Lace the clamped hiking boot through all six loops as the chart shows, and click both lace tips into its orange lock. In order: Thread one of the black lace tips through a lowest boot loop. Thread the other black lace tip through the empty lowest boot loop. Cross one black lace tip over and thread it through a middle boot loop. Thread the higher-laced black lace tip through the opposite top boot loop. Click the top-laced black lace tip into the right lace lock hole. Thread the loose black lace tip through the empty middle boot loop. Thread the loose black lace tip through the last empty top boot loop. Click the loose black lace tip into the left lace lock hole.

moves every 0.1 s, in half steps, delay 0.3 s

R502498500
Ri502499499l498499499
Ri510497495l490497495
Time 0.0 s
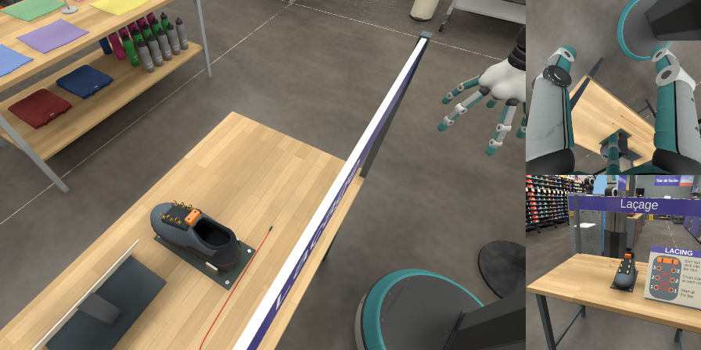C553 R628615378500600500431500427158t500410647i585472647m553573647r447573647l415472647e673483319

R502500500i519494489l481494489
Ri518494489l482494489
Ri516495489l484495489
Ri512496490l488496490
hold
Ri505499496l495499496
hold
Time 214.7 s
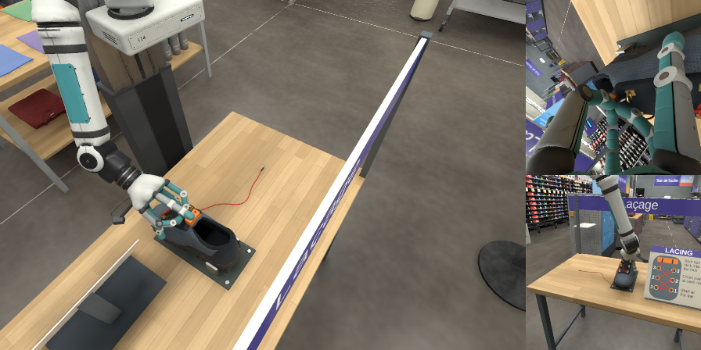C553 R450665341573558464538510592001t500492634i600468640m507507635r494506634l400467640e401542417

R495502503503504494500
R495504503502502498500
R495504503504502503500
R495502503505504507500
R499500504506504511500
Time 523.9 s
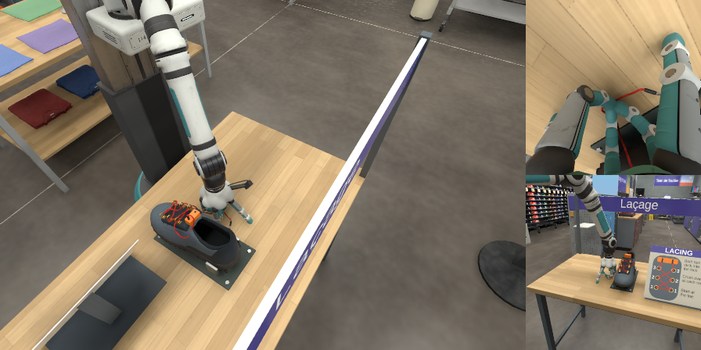C553 R467708372500600501436501423000t500493636i599468640m506504636r494503636l408469643e439562422

R490486525
R491488521i498501501
R493492517i497501502
R496494510i496501502
Ri498501501
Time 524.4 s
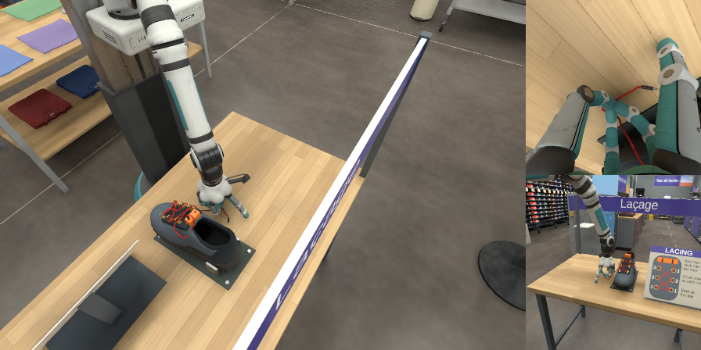C553 R465705376500600500437500423000t500493636i593470643m506504636r494503636l411471645e438556423

hold
Ri499500500
hold
hold
hold
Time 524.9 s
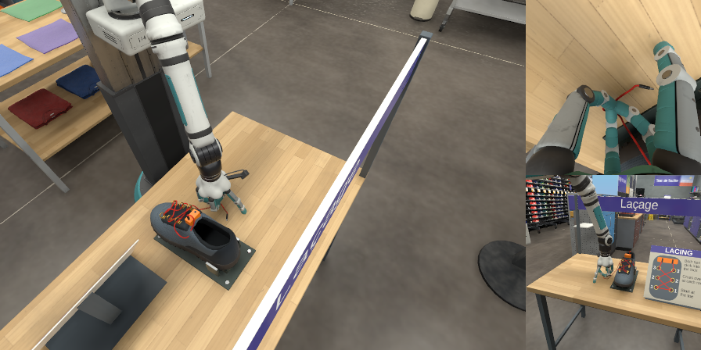C553 R464704378500600500437500423000t500493636i590471645m506504636r494503636l411471645e438554424

R501498508500498500500
R503500517500494500500
R506500529500490500500
R508500538500488500500
R509500544500486500500
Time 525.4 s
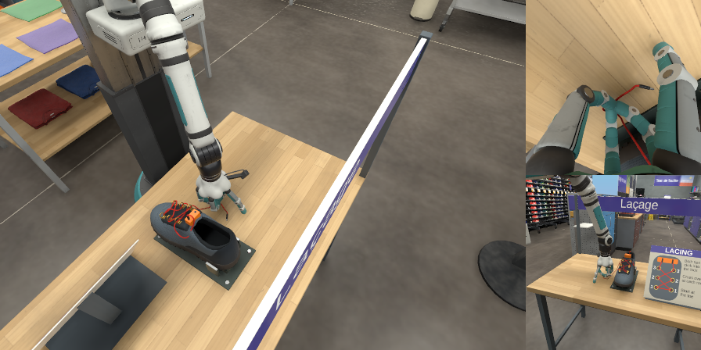C553 R464704378500600500437500422000t500493636i589471645m506504636r494503636l411471645e438554424

R505498545500482500500
R492498541500476500500
R474500534500472500500
R462500524500470498500
R455502515502470498500
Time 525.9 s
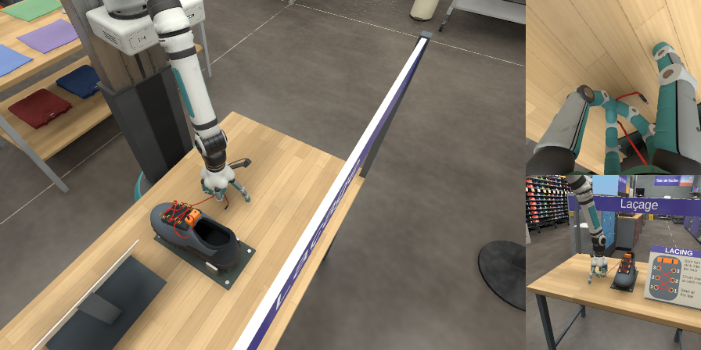C553 R467705388500600500447500415000t500493636i589471645m506504636r494503636l411471645e442551427

R454504511502472500500
R454504507500474500500
R457502505500476500500
R457502501502478500500
R460502500502478500500
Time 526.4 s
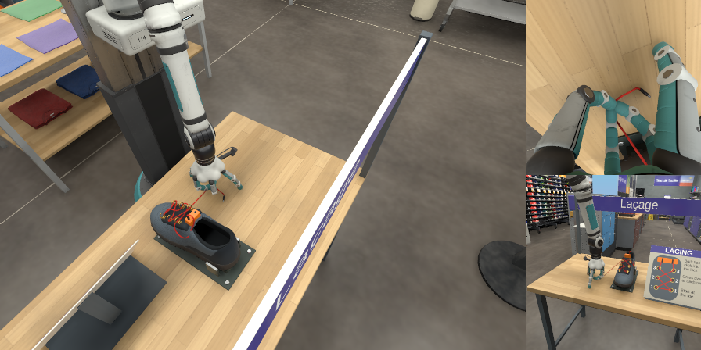C553 R459705393500600500470500405000t500493635i589471645m506504636r494503636l411471645e438547426

R462504500500478500500
R467502501500482500500
R477502503500488500500
R488502502
R493502503
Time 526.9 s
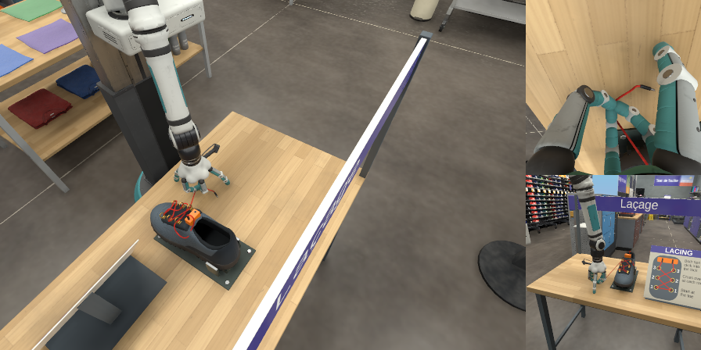C553 R447705393501600500494500400000t500493635i589471645m506504636r494503636l411471645e432546423

R495502503502500500500
R497502506
hold
hold
hold
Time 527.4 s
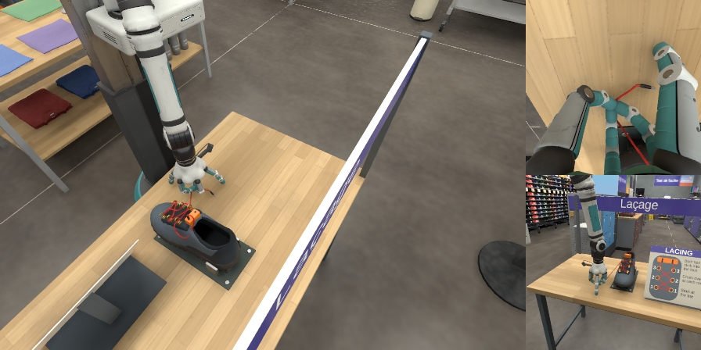C553 R444705392501600500500500400000t500493635i589471645m506504636r494503636l411471645e430546423

hold
hold
hold
hold
hold
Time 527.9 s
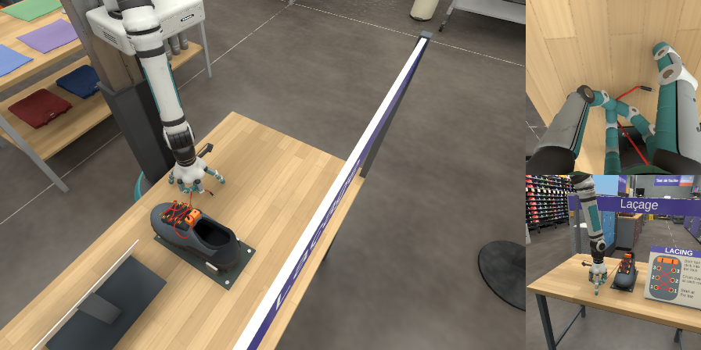C553 R444705392501600500500500400000t500493635i589471645m506504636r494503636l411471645e430546423

hold
hold
hold
hold
hold
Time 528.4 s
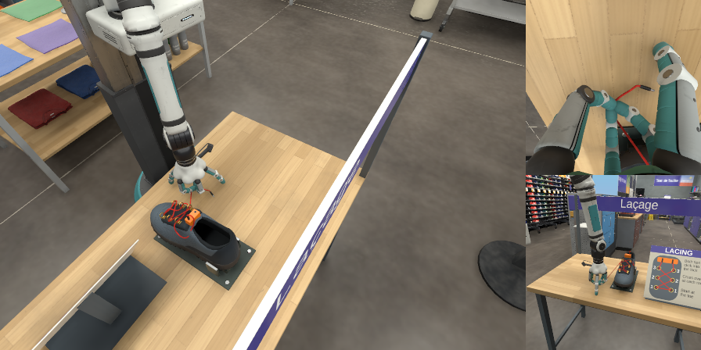C553 R444705392501600500500500400000t500493635i589471645m506504636r494503636l411471645e430546423

hold
Rt500507494i501500499r506496495l499500500
R497504504t500502495i509498496m497500496r503500496l492497496
Rt500495497i516495491m501505496r498507499l484495491
Rt500492497i517495489m504509499r497509497l486495492
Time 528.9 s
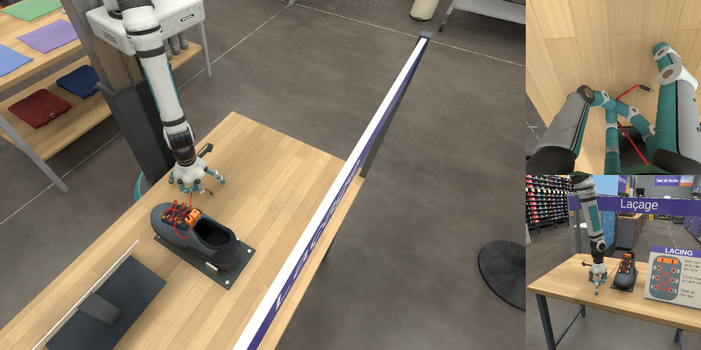C553 R444705392501600500500500400000t500493635i589471645m506504636r494503636l411471645e430546423

R497502504i516495488m503508499r497508497l486495490
Ri511496491m502504499r499505498l491497493
hold
Rm500500499l496499496
Rl496499496
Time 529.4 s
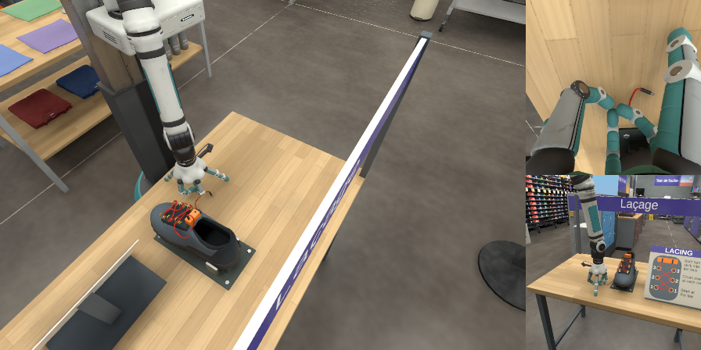C553 R444706393500600500500500400008t500488632i604466637m508509634r492509634l396466637e430547423

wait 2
R501490504
R503482507
R505472509500498500500
R506466511500492500500
R510470512500482500500
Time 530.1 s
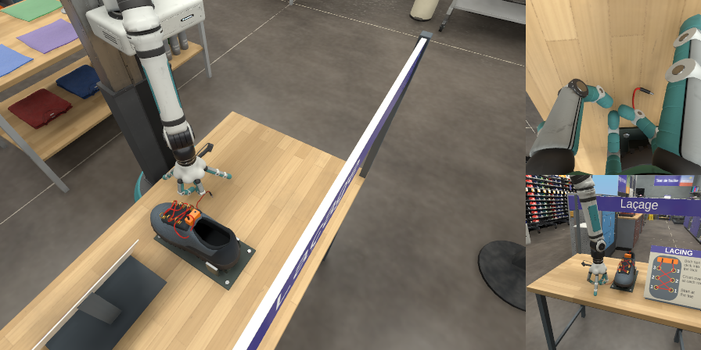C553 R444705393501600500500500400014t500485632i613463629m509512633r492512632l390464632e430546423

R512480512500472500500
R514484512502466500500
R516484515502462500500
R516484515500462500500
R516484513500462500500
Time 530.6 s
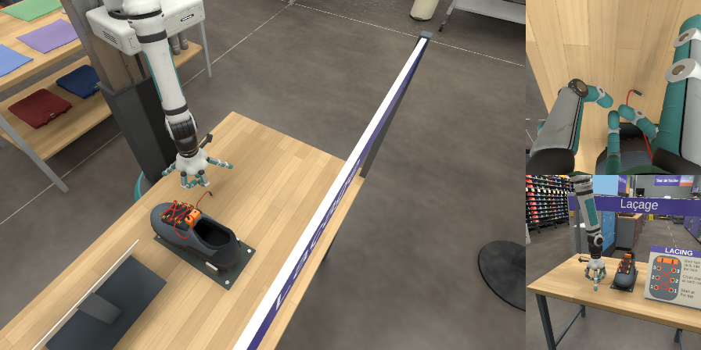C553 R447698396500600500512500401014t500485632i613463629m509512633r492512632l390464632e431540426

R516482513502462500500
R516482513502462500500
R514484512502462500500
R513488510502462500500
R511490506500462500500
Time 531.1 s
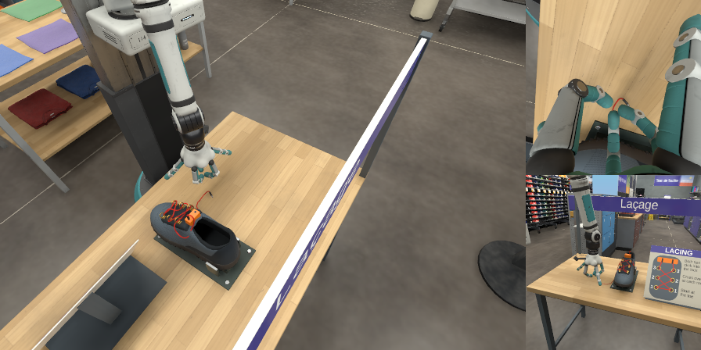C553 R452694399500600501549501413014t500485632i613463629m509512633r492512632l390464632e434536430

R510492502500462498500
R508494499500462498500
R507498497500464498500
R505500495500464500500
R505500495500462500500
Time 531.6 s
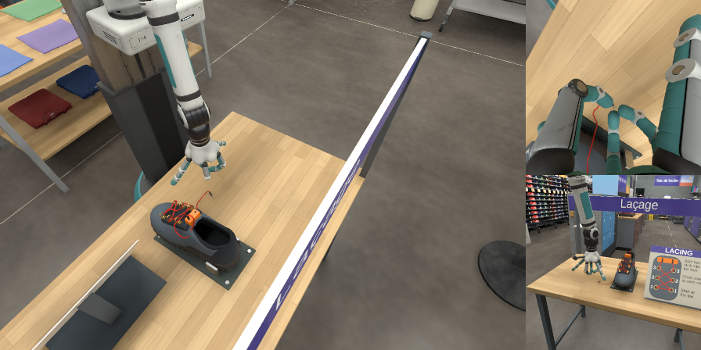C553 R455691401499600502577502436014t500485632i613463629m509512633r492512632l390464632e436534432

R505498495498462498500
R505498495498462498500
R505498495500462500500
R505500495500462500500
R505502495500464498500
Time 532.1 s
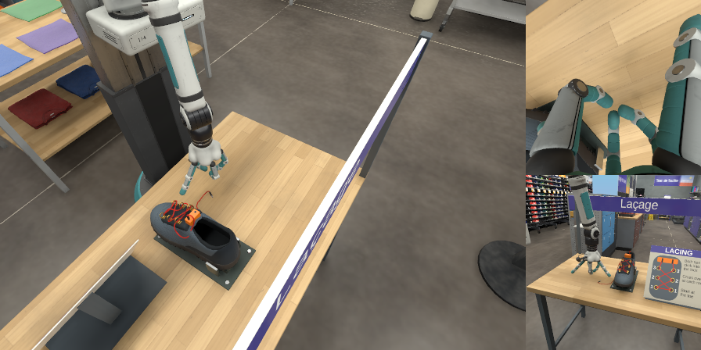C553 R457691399500600501594501467014t500485632i613463629m509512633r492512632l390464632e437535432

R505502493500464498500
R504504488498462500500
R504506486498462500500
R504508485500462500500
R505510481500462498500
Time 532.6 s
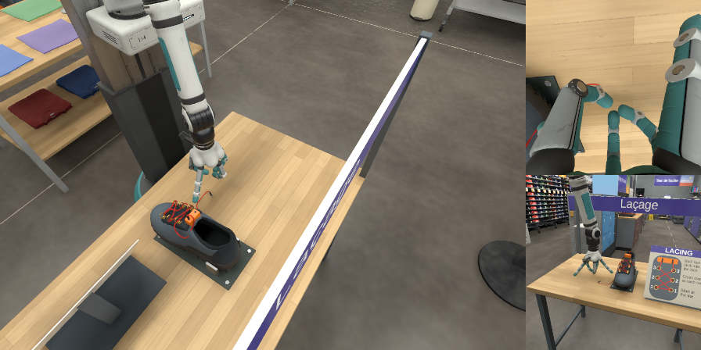C553 R459692397500600501600500502014t500485632i613463629m509512633r492512632l390464632e437536432

R505512481500462498500
R505512481500462500500
R505512481498462500500
R503514480498464500500
R503512480500468500500
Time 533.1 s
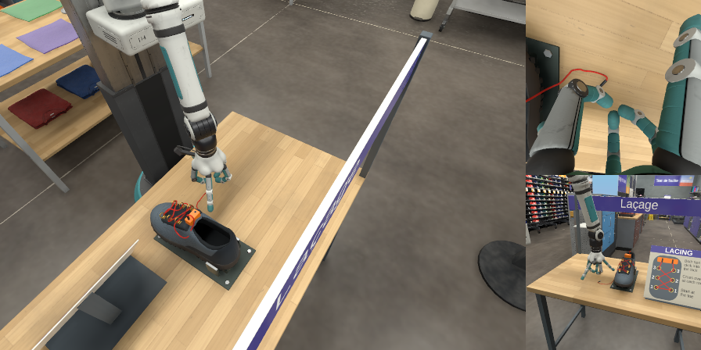C553 R461695393500600501594500534014t500485632i613463629m509512633r492512632l390464632e438540430

R502508484500472500500
R504504490500478500500
R501502494498486500500
hold
R498500500
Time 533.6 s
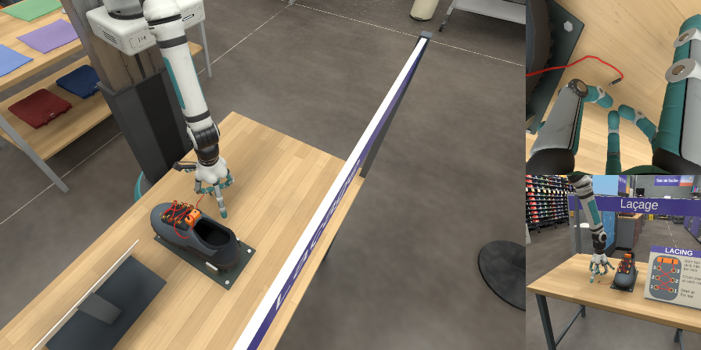C553 R462698387500600501577500564014t500485632i613463629m509512633r492512632l390464632e438545427

hold
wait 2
R495504505500504498500
R489510506500508498500
R482518511500516500500
R478524513500522500500
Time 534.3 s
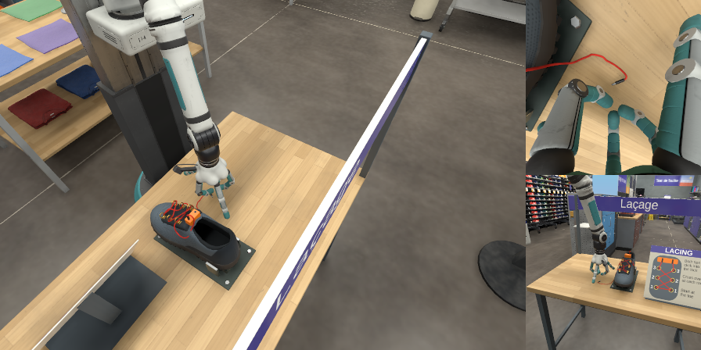C553 R463699387500600500575500566014t500485632i613463629m509512633r492512632l390464632e438546427

R478526513500520500500
R480524511500516500500
R489522508500510500500
R495518503
R498514502
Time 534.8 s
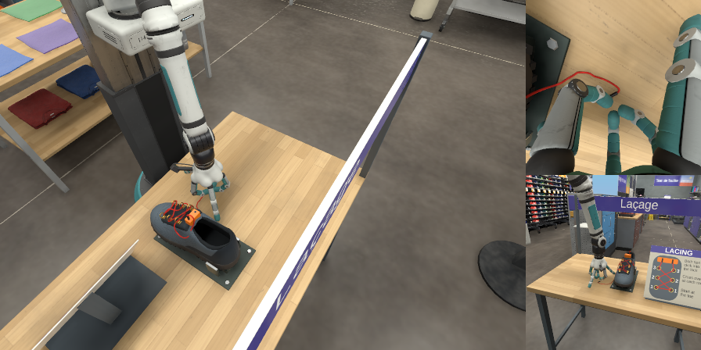C553 R458705389500600500584500554014t500485632i613463629m509512633r492512632l390464632e437549425

R498510502
hold
hold
hold
hold
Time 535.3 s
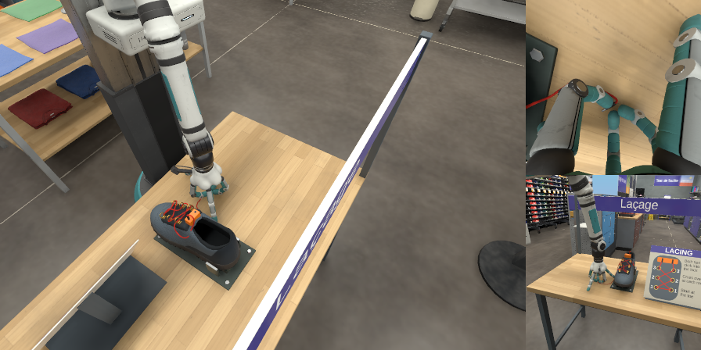C553 R457710390500600500586500551014t500485632i613463629m509512633r492512632l390464632e437552424

hold
R500500498
R502500498
hold
hold
R498500502
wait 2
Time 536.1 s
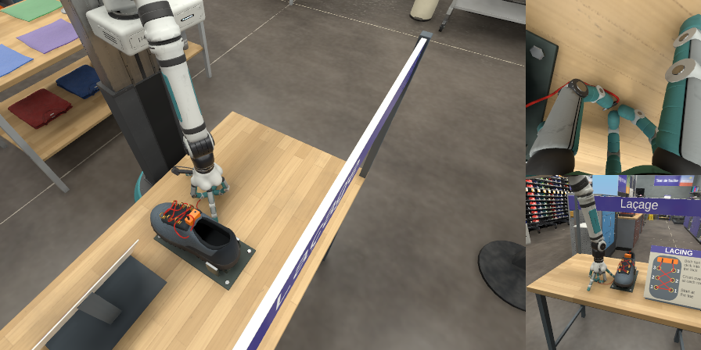C553 R457710390500600500586500552014t500485632i613463629m509512633r492512632l390464632e438553424

hold
R497498504
hold
R497498504
hold
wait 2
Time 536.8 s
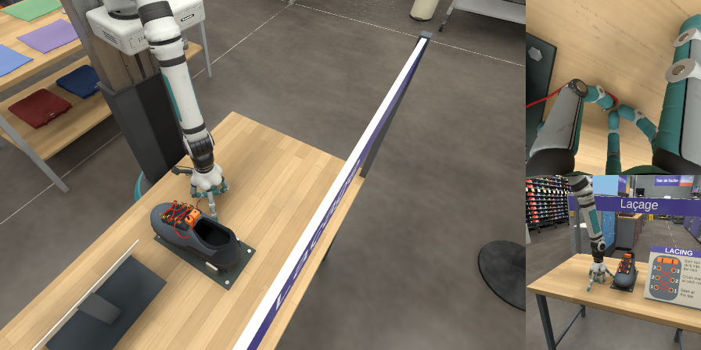C553 R457710390500600500586500552014t500485632i613463629m509512633r492512632l390464632e438553424

Rt500503500m498497500r501497500l497499497
Rt500504501m497496500r502496501
Rt500504500m497496500r502496500
Rt500505500m497496500r503496500
Rt500505500m496496500r504496500
Rt500505500m496495501r504496500
Rt500501499m498498498r502499498
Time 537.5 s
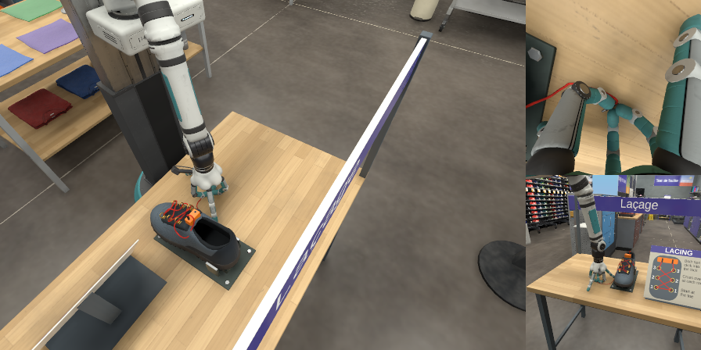C553 R457710390500600500586500552006t500489633i613463629m507508633r493509633l390464632e438553424

Rt500504497i498501502m496496496r504496496l500500499
Ri495502504l502501502
Rt500505497i494502505l503501503
Ri494502505l503501502
Ri494502505l503501502
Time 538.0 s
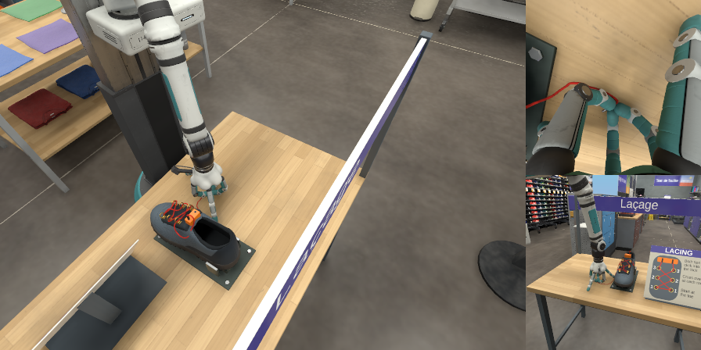C553 R457710390500600500586500552002t500491633i612463630m506507634r493508634l391465633e438553424

Ri494502505
Rt500505497m495495496r504495496l505501503
Ri498501501
R500498502i499500500l504501503
R498498502500500498500l502501502
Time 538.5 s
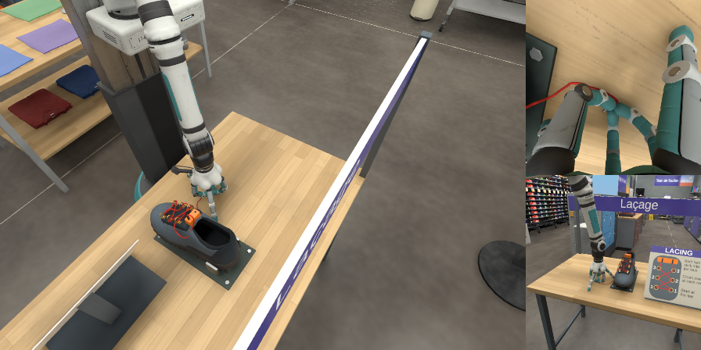C553 R457710390500600500586500552002t500492633i605466636m506507634r493508634l394466635e438553424

R498494502i498501501
R498486500
R500476500502506498500t500506495i497501502m495495494r505494494l503501502
R500466498507516497500t500507495i497501502m495494494r506494494
R501466496509520495500t500507494i496501503m494494494l504501502
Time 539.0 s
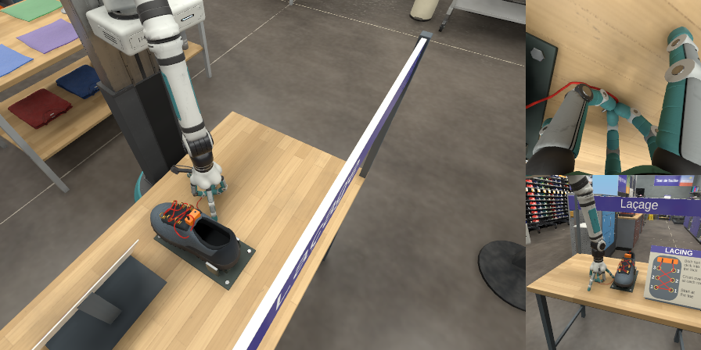C553 R457709390501600500586499551002t500492634i603466637m506507635r493507634l396467637e437552424

R501472496507516495500t500508494i495502503r506493494l506502503
R500484498505510497500i494502504m494493493l507502504
R500492500i493502504l507502504
hold
R498498502i494502503l505502503
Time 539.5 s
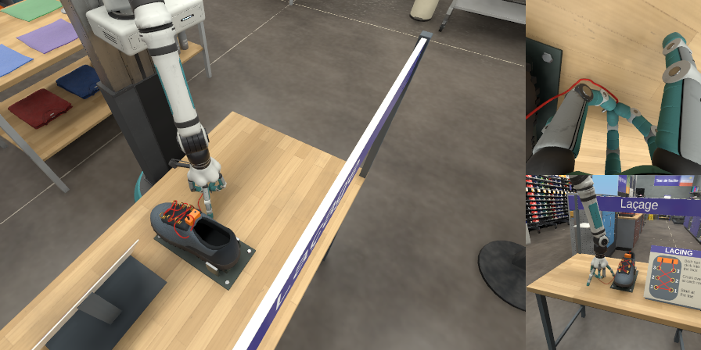C553 R458701389504600505591494540002t500492634i598468640m506507635r493507634l402468640e435547425

hold
hold
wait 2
R500496500500498502500
R500494500497492504500
R502490500497486504500
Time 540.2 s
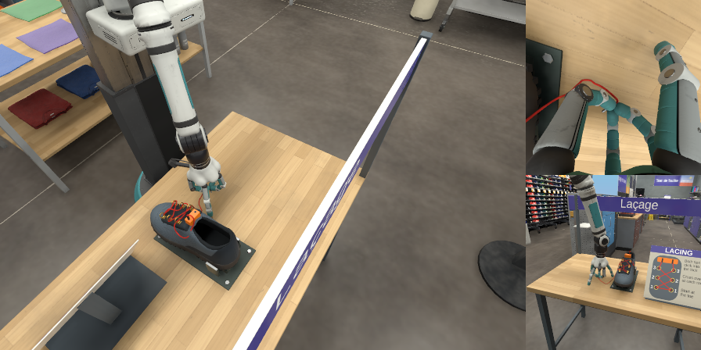C553 R458701389504600505592494539002t500492634i590471645m506507635r493507635l410471645e434546425

R502486500497480506500
R502480498496472510500
R504478501496468512500
R506476501494466511500
R504476499494466511500
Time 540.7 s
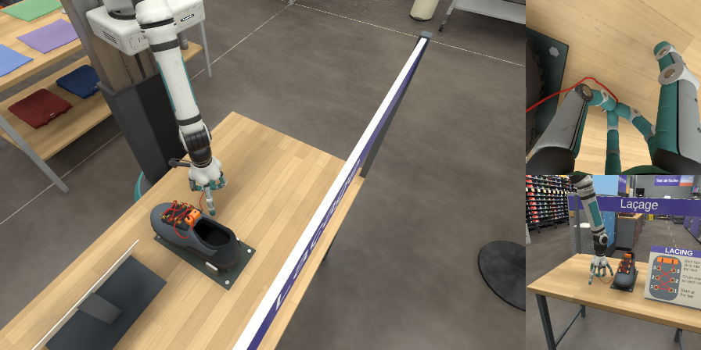C553 R458700389502600504589497546002t500492634i590471645m506507635r493507635l410471645e436545426

R504476499494464513500
R504476499496464514500
R504476501496464512500
R504478501494466511500
R504478501494466511500r506493493l501500500
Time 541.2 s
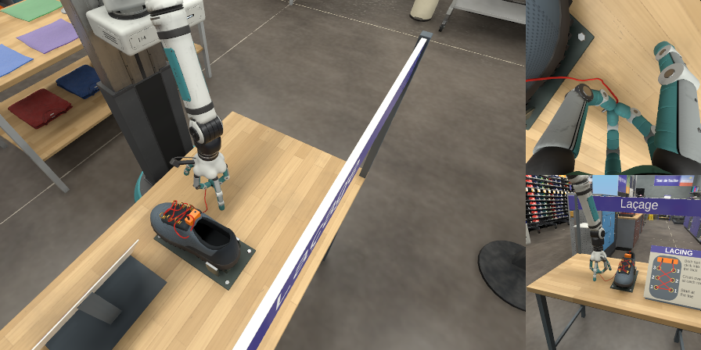C553 R459693388489599498568509573002t500492634i590471645m506507635r493507635l410471645e440541430

R504476499494466513500
R504476499494466513500
R507476497496464514500
R505476495496466514500
R505478493494466515500
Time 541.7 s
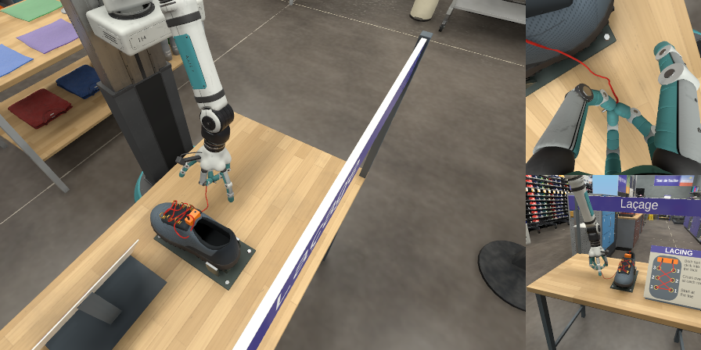C553 R460687388480597488539519590002t500492634i590471645m506507634r493507635l411471645e443537435

R505478493492466515500
R505476491492468515500
R506476489491468517500
R506478489493468517500
R505478491493468517500
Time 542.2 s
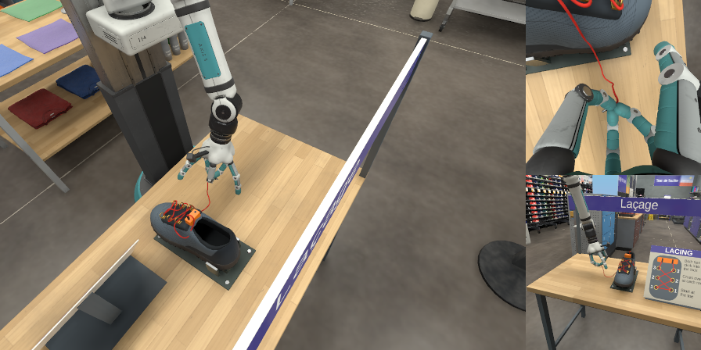C553 R462682386474593475505527596002t500492634i590471645m506507635r493507635l411471645e446534439

R505476491492466515500
R505476491492466515500
R506476489491468517500
R504478488491468517500
R504478488493468517500
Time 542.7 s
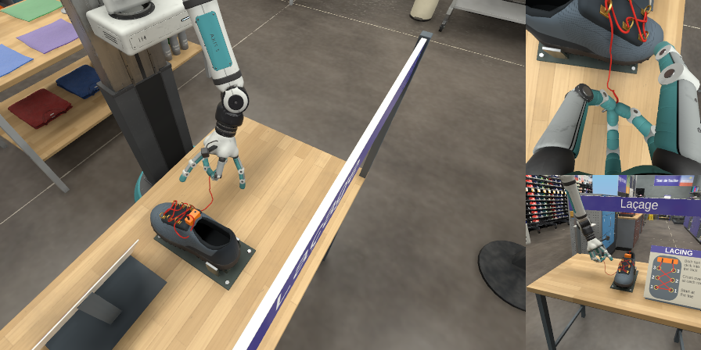C553 R464675382470587460471532590002t500492634i590471645m506507635r493507635l411471645e448532443

R505478491494466515500
R505478491492466515500
R504476486489468517500
R503478482489468517500
R504480476490468515500
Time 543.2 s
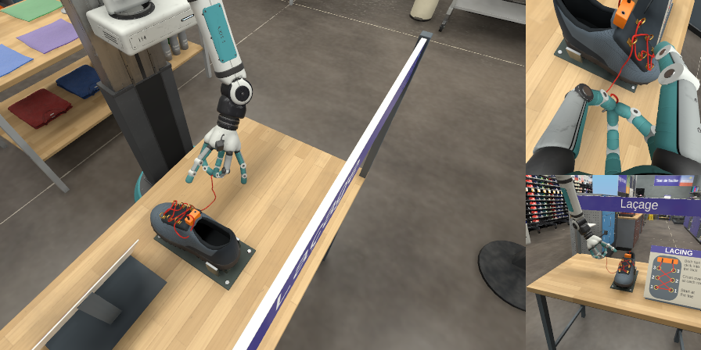C553 R466669379472579445441530574002t500492634i590471645m506507635r493507635l411471645e449530446

R502480472490468515500
R503480470487468516500
R503480468485468516500
R503480468486468514500
R503480468488468514500
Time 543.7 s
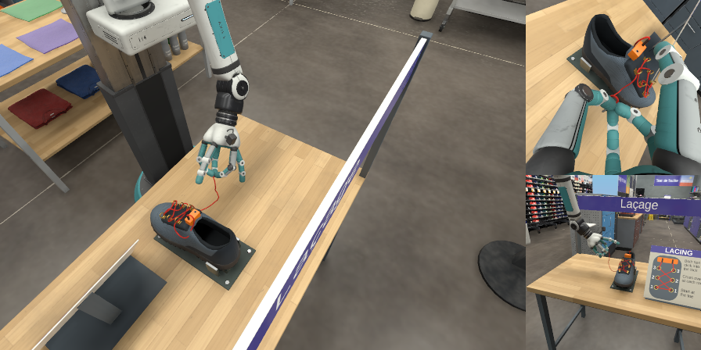C553 R468664373480569431417526550002t500492634i590471645m506507635r493507635l411471645e449528447

R501480468488468514500
R501482468488470514500
R496484463488470514500r507492493
R486486457488472514500r506493493
R477492456490478513500
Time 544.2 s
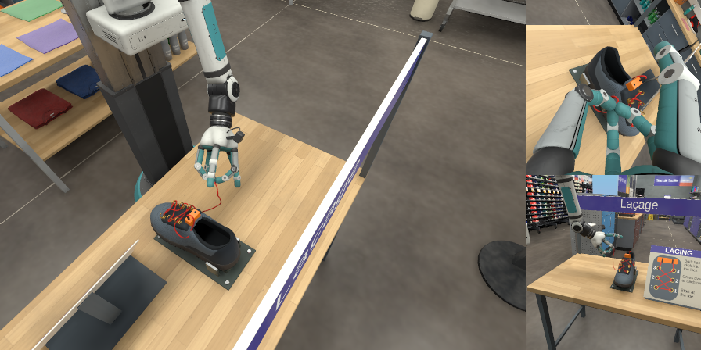C553 R470658364493558419403517520002t500492634i590471645m506507635r493507635l411471645e446528445

R471498455492484511500
R468500457493488509500
R468502459495492507500
R471504465497494506500
R474504474497494504500
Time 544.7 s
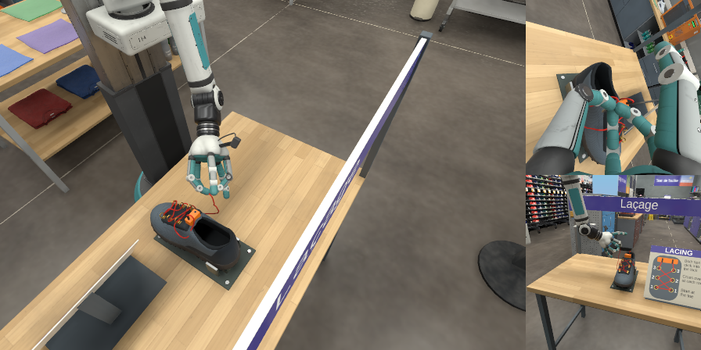C553 R468656354505551414400506498002t500492634i590471645m506507635r493507635l411471645e440530438

R478504482
R481508491
R486508496
R490506496
R494502499
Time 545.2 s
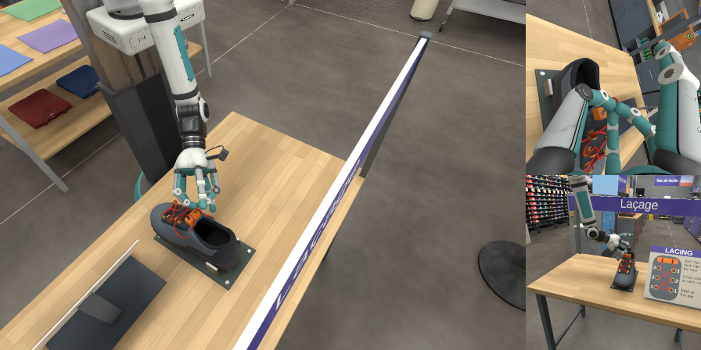C553 R460657344508548412400500491002t500492634i590471645m506507635r493507635l411471645e435533432

hold
hold
hold
hold
hold
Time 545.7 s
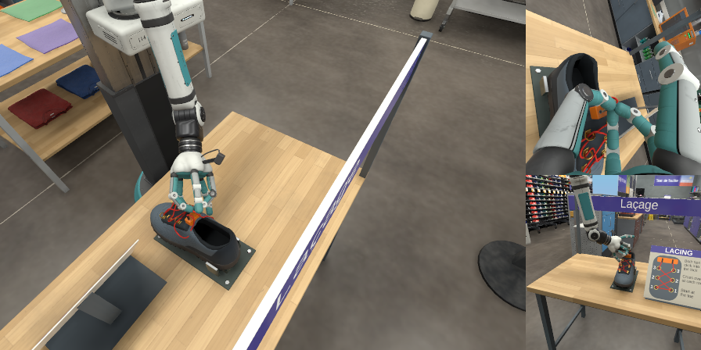C553 R458659343508548412400500491002t500492634i590471645m506507635r493507635l411471645e434534431

hold
R498500500
R498502500
R498502502
R498502502
R498502502
R498502500
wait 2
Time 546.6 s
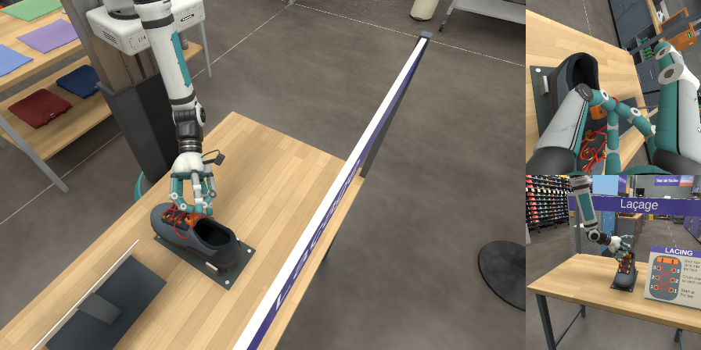C553 R458659343508548412400500491002t500492634i590471645m506507635r493507635l411471645e434535431

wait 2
R497500504
R497502504
hold
R500502502
hold
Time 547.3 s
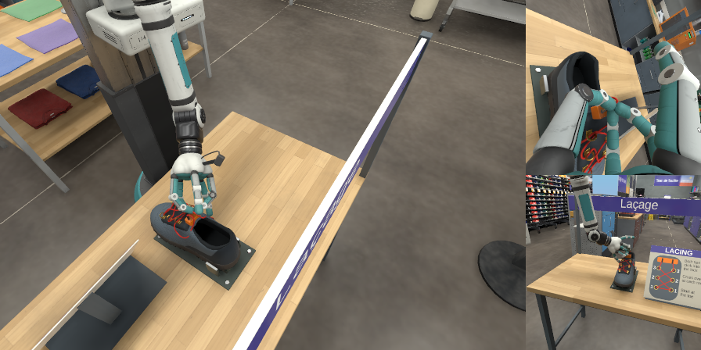C553 R458660343508548412400500491002t500492634i590471645m506507635r494507635l411471645e434535430

R497500504
R497502504t500508493
Rt500509492m493492492r507492492
Rt500510491m492491491r507491491
hold
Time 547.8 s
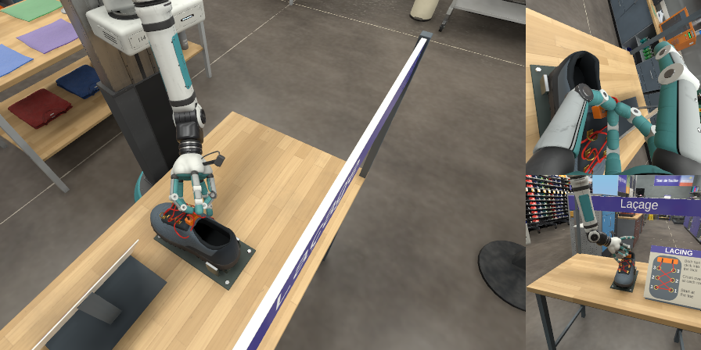C553 R458661343508547412400500491002t500492634i590471645m506506635r494507634l411471645e434536430

hold
Rt500510492
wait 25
R499502506
hold
hold
R499502508
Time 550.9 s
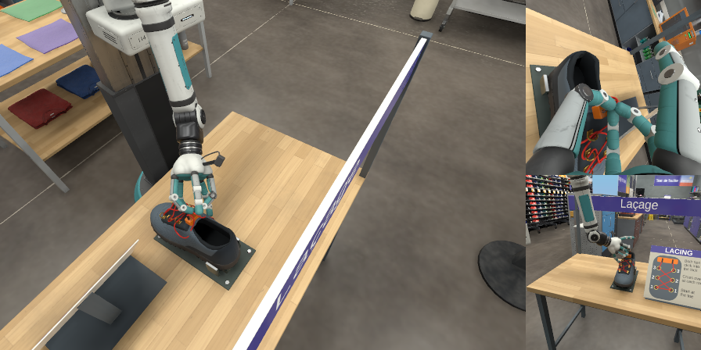C553 R458661343508547412400500491002t500492634i590471645m507506635r494507634l411471645e434536430

hold
hold
R497502508
hold
hold
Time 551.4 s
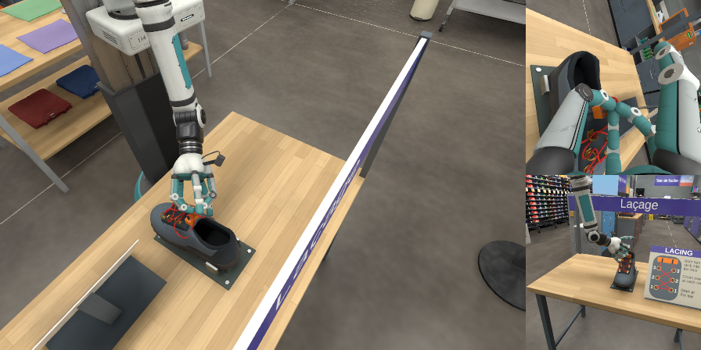C553 R458661343508547412400500491002t500492634i590471645m507506635r494508634l411471645e434536430

hold
R497504508t500509492m492492492r506492492
hold
R499506506t500509493r506492493
Rt500508493m493493492
hold
R497504508m492493492
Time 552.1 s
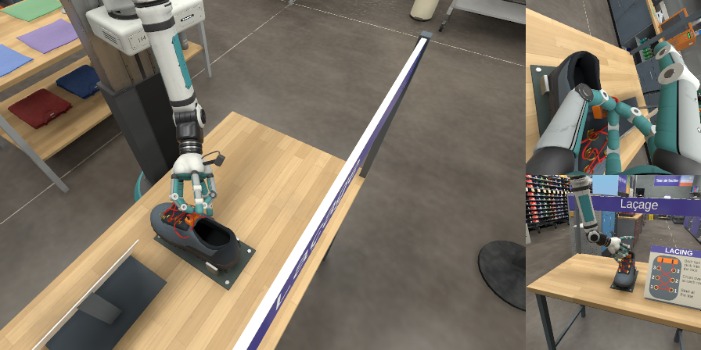C553 R458661343508547412400500491002t500492634i590471645m507506635r494508634l411471645e434536430

hold
hold
R497504506t500509493
R497502504
hold
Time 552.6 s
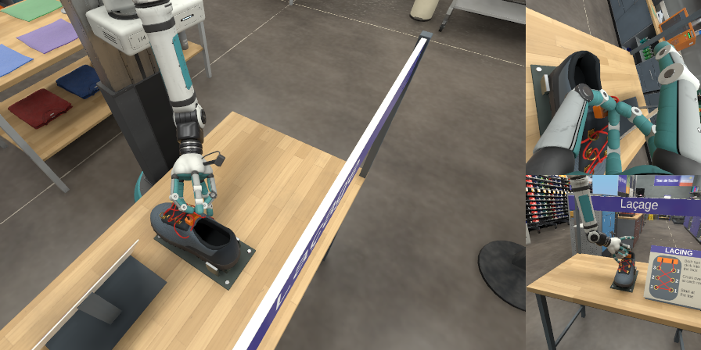C553 R458661343508547412400500491002t500492634i590471645m508506635r496508634l411471645e434536430

R498502502
hold
R498502502
hold
hold
